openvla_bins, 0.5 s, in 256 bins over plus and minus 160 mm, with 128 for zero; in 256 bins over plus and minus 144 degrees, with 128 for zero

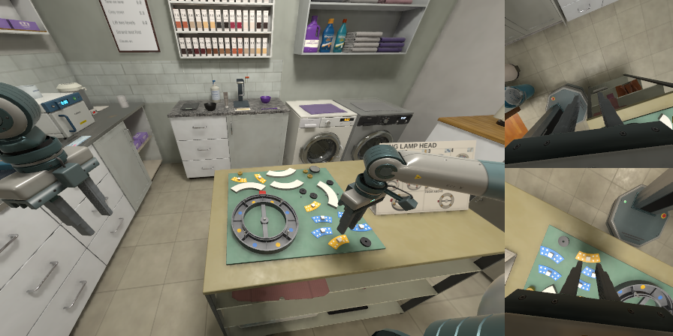R 311 195 557, 0 80 59, -91 24 -33, 32. L -370 124 398, 0 80 60, 9 -59 80, 44. Base. Camera 1428, 0 -80 -60

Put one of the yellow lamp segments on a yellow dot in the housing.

128 142 139 128 128 128 64 128 128 128 128 128 128 87 128 128 128
